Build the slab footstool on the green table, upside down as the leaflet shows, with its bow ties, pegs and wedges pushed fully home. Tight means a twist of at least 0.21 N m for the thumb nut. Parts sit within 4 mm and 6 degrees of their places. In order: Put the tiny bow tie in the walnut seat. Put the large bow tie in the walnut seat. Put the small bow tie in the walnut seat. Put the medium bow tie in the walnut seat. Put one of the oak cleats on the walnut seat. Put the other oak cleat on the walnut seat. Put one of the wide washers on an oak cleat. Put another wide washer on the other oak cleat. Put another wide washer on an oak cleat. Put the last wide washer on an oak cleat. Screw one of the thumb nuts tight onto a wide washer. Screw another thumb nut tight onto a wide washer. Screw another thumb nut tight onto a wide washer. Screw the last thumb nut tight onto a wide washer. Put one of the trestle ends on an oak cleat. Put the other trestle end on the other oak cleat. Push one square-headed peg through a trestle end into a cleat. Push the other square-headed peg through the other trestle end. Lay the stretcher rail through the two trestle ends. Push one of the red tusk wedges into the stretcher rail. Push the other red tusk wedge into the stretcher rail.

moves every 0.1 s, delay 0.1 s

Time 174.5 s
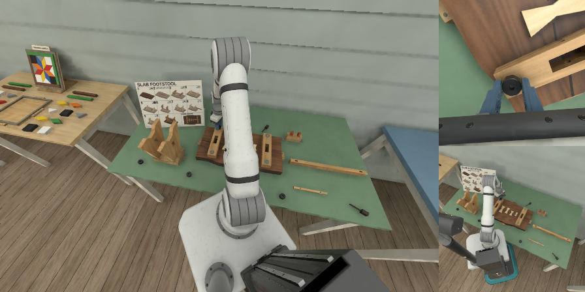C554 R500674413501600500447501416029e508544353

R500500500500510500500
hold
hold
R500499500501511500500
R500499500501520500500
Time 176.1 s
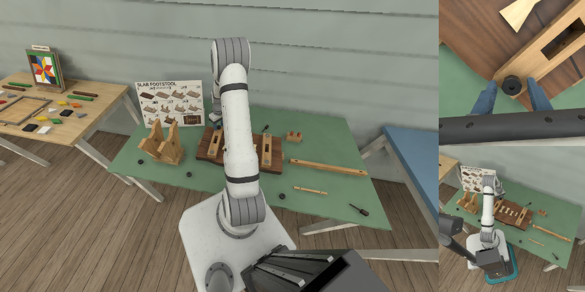C554 R500675413501600500424500435046e508544353

R500487499
R497476498500498500500
R485468492501487500500
R472464485500476500500
R463462481500470500500
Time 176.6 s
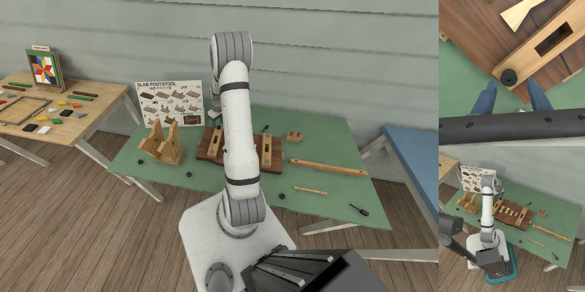C554 R495664410501600501433501426046e506536345

R461462479500468500503
R460463479500467500500
R459464478499468500500
R457467479499469500500
R455470479499469500500
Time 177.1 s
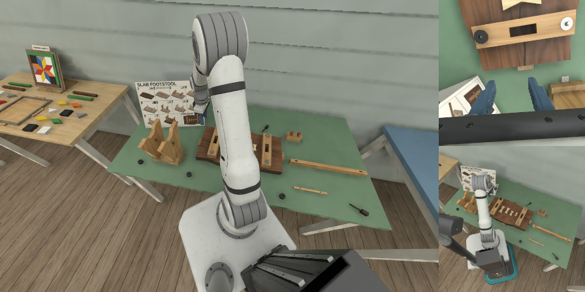C554 R474644399501600501486501401049e499526329

R451477478500470500500
R448484478500471500500
R447490479499472500500
R446493479499473500500
R446496479500473500500
